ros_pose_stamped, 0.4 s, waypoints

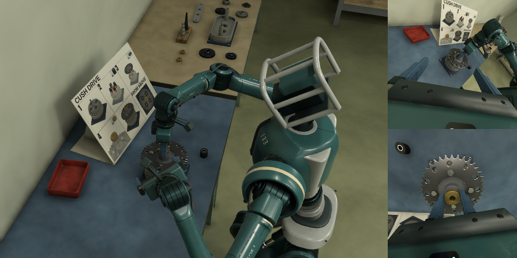R 454 74 1006, 1 1 -100, -28 96 1, 35. L 376 318 1172, 54 -68 -50, -62 -72 30, 110. Base. Camera 4 1147 2168, 23 -70 -67, -94 -35 5
right_pose: {position: {x: 0.4538, y: 0.0739, z: 1.0060}, orientation: {x: -0.139, y: 0.990, z: 0.004, w: 0.004}}
right_gripper: {position: 0.0348}
left_pose: {position: {x: 0.3760, y: 0.3179, z: 1.1716}, orientation: {x: 0.835, y: -0.232, z: 0.404, w: 0.294}}
left_gripper: {position: 0.1100}
base: {forward: 0.0000, left: 0.0000, turn_left: 0.000}

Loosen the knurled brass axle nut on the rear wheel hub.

right_pose: {position: {x: 0.4530, y: 0.0727, z: 1.0061}, orientation: {x: -0.418, y: 0.909, z: 0.004, w: 0.003}}
right_gripper: {position: 0.0000}
left_pose: {position: {x: 0.3755, y: 0.3177, z: 1.1719}, orientation: {x: 0.835, y: -0.232, z: 0.404, w: 0.294}}
base: {forward: -0.0001, left: 0.0000, turn_left: 0.000}
